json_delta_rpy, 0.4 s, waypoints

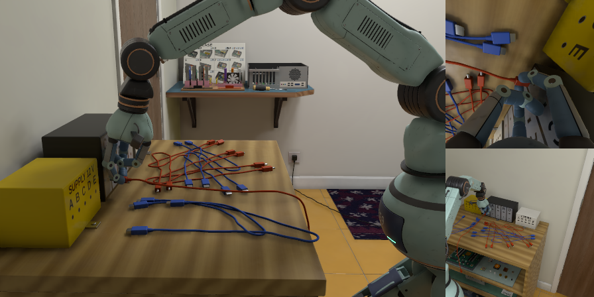R 633 96 866, 20 -6 -98, 97 -15 21, 19, tips 0 28 100, 11 0 142, -12 5 144. Base. Camera 405 944 1160, 2 -96 -26, -100 -2 -1

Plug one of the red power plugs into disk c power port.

{"arm": {"position": {"x": 5.1, "y": -1.2, "z": -0.7}, "grip": 0.10, "thumb": {"thumb_x": 0.0, "thumb_y": -0.1, "thumb_z": 0.6}, "index": {"index_x": -21.0, "index_y": 2.5, "index_z": -11.5}, "middle": {"middle_x": 19.7, "middle_y": -5.2, "middle_z": -11.2}}, "base": {"forward": 0.2, "left": 0.4, "turn_left": 0.0}}
